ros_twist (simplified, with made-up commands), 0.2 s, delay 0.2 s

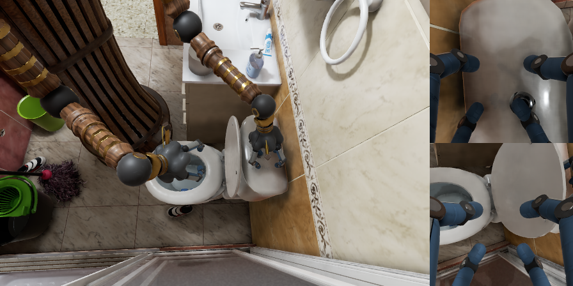R 641 -91 890, 14 59 -80, 98 -20 2, 75, tips 0 -48 178, 48 0 179, 0 47 179, -48 0 179. L 864 148 776, 44 -8 -89, -18 -98 -1, 88, tips 0 54 179, 53 0 179, 0 -53 179, -35 0 172. Camera 802 -290 1666, -15 36 -92, 79 61 10

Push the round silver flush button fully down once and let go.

right_twist: {linear: {x: 0.000, y: 0.000, z: 0.000}, angular: {x: 0.00, y: 0.00, z: 0.00}}
right_gripper: {position: 0.076}
right_thumb: {thumb_x: 0.000, thumb_y: 0.000, thumb_z: 0.000}
right_index: {index_x: 0.000, index_y: 0.000, index_z: 0.000}
right_middle: {middle_x: 0.000, middle_y: 0.000, middle_z: 0.000}
right_ring: {ring_x: 0.000, ring_y: 0.000, ring_z: 0.000}
left_twist: {linear: {x: 0.000, y: 0.000, z: 0.000}, angular: {x: 0.00, y: 0.00, z: 0.00}}
left_gripper: {position: 0.088}
left_thumb: {thumb_x: 0.000, thumb_y: 0.000, thumb_z: 0.000}
left_index: {index_x: 0.000, index_y: 0.000, index_z: 0.000}
left_middle: {middle_x: 0.000, middle_y: 0.000, middle_z: 0.000}
left_ring: {ring_x: -0.044, ring_y: 0.000, ring_z: -0.001}
